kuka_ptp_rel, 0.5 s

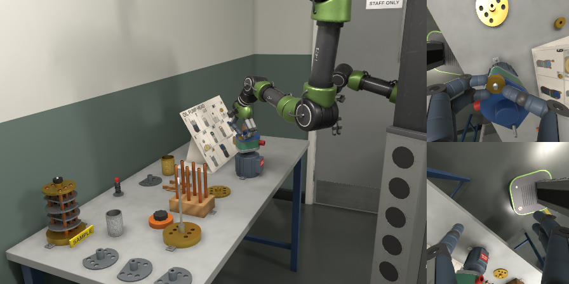R joints -23 -22 127 -22 -70 -146, 367 -145 202, 1 0 -100, -98 18 -1, 120, tips 0 -69 145, 12 68 147, -12 68 146. L joints -8 0 103 -10 -64 -164, 528 169 182, 2 0 -100, 99 10 2, 19, tips 0 15 125, 12 -24 132, -12 -18 130. Torso joints 816. Base. Camera -649 1112 646, 79 -54 -30, -57 -82 -3

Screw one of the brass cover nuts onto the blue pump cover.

R: PTP_REL {A1 0.64, A2 -0.32, A3 0.16, A4 0.45, A5 0.44, A6 -0.48}
L: PTP_REL {A1 -5.55, A2 4.45, A3 -5.01, A4 -22.48, A5 -17.18, A6 40.96}
L: GRIP(42.8)
L: SET_thumb({thumb_x 0.0, thumb_y 12.8, thumb_z 2.7})
L: SET_index({index_x 0.0, index_y -3.4, index_z -0.9})
L: SET_middle({middle_x 0.0, middle_y -13.8, middle_z 0.7})
SET_base({forward 0.1, left 0.4, turn_left 0.07})
